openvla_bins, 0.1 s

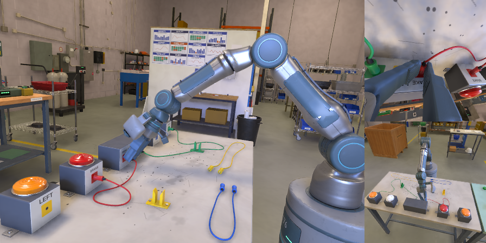R -197 132 896, -58 81 5, -21 -10 -97, 12. Base. Camera 384, 7 -97 -22

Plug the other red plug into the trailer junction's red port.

128 128 128 128 128 128 65 128 128 128
